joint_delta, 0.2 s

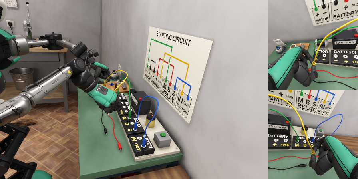R joints 94 49 -81 113 53 -79 93, 561 -113 123, 11 27 -96, 93 -36 0, 0, tips 18 38 105, 19 60 107, 6 45 63, -10 43 56, -22 42 51. L joints 101 50 -88 115 -127 86 -73, 557 151 125, 17 -23 -96, -80 -60 0, 0, tips 18 -36 106, 19 -57 108, 6 -45 63, -10 -43 56, -22 -42 51. Torso joints 215. Base. Camera 507 -683 482, 23 88 -41, 97 -21 9

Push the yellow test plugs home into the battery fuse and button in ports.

R444581536513466620579500t501506497i501494497m500500501r500500500l500500500 L461427506486399483687500t501487493i502513492m500500501r500499499l501500500 B500500500
